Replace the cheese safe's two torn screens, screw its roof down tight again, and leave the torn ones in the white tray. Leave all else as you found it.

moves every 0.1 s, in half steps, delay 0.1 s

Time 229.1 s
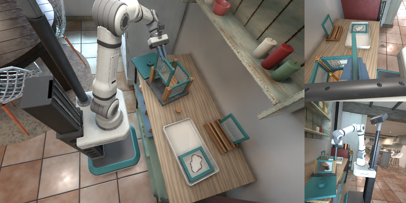C559 R534639400543558431414502449011e474567364

R500502500
hold
hold
R500522500
R500548500
R500566500
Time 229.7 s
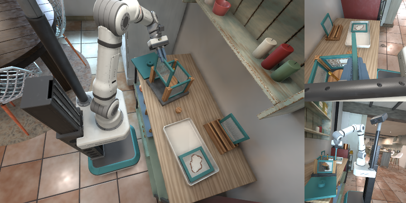C559 R534642400543558431414502449011e475567365

R500574500
R500576500
R500576500
R500576500
R500572500
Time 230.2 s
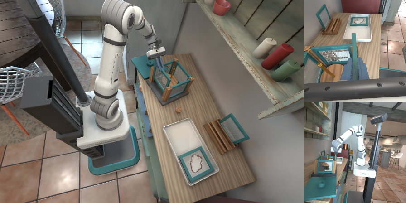C559 R535661400543558430414502449011e479572374

R500558500
R500542500
R497530499
R497522499
R500512500
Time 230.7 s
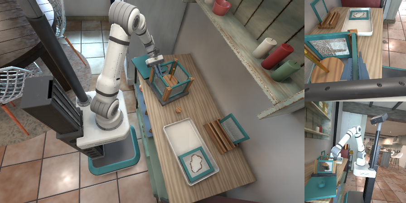C559 R535676400543558431414502449011e482577382

hold
hold
R500500500500500500510
R500500500500500500509
hold
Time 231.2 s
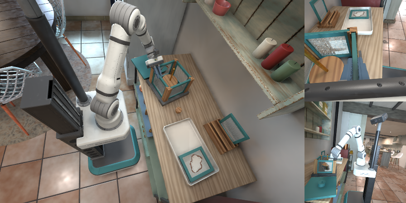C559 R535677400543558431414502448012e483577382

R499500498
hold
hold
hold
hold
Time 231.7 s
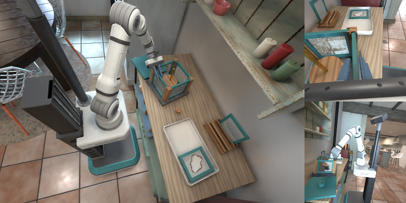C559 R534677400543558431414502448020e483577382

hold
R500476500500500500510
R500454500502500499500
R501448502511508495500
R502454506523516492500
R505462516536526486500
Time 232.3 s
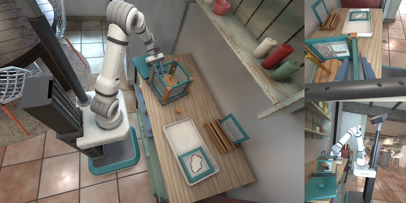C559 R534670400542560432413505450030e481574378

R505468523544532483500
R507474529547538484500
R510478534546542487500
R514484539544544488500
R514490543544544490500
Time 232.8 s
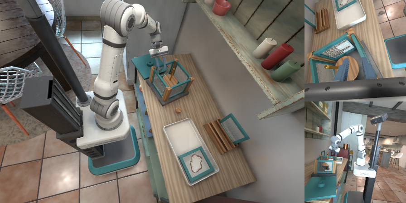C559 R536661406532579447405529486030e479569368

R512494544543546493500
R514496543542548494500
R515500545539550498500
R513504546537550502500
R515508545535552503500
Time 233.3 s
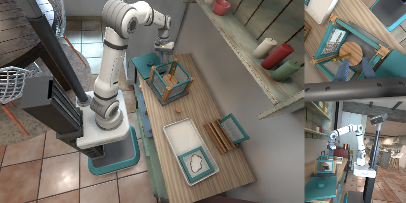C559 R540660418519594470413530539030e482569365

R514512543534552504500
R512516540532550508500
R510518537528546510500
R508522526522534507500
R505522518513522506500
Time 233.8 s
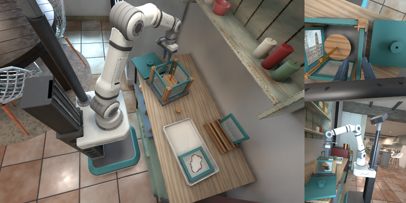C559 R543663430504600495440507580030e487570366

R501514509507512503500
hold
hold
hold
R500518500500498500500
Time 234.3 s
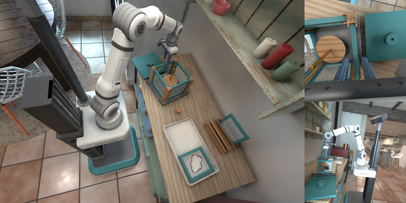C559 R544666432502600501450500586030e489571367

R501538502
R501548502
R500548500
R499540498
R500530500
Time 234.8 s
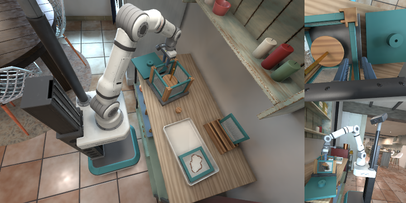C559 R544675432501600501449500586030e491573370

R500516500
hold
hold
hold
R500500500500500500470
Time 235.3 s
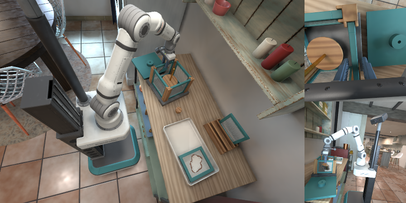C559 R544679432501600501449500586030e492574371

hold
hold
hold
hold
hold
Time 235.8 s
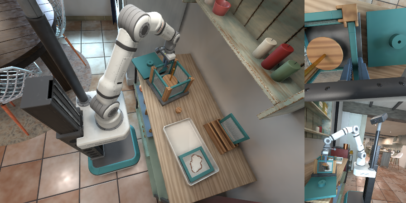C559 R544679432501600501449500586011e492574371

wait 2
R500472500
R500442500
R500418500
R500410500
R500408500
